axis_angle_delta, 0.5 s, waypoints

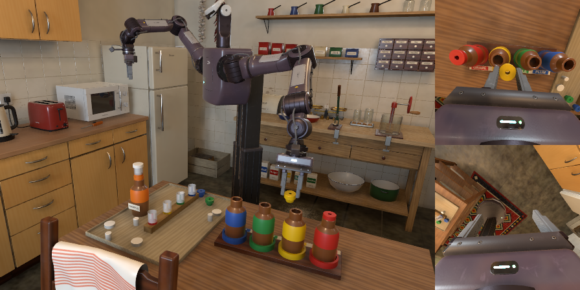R 488 -337 495, 0 0 -100, 0 -100 0, 110. L 85 743 218, 16 18 -97, 74 -67 0, 36. Base. Camera 613 1502 646, -33 -90 -29, -94 33 3

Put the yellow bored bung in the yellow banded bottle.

right position: 0.0 0.0 0.0; rotation: 0.68 -0.72 0.11 0.1
left position: -2.7 0.9 -0.3; rotation: -0.24 -0.29 0.93 0.3; gripper: 2.6
base: 0.0 0.0 0.0
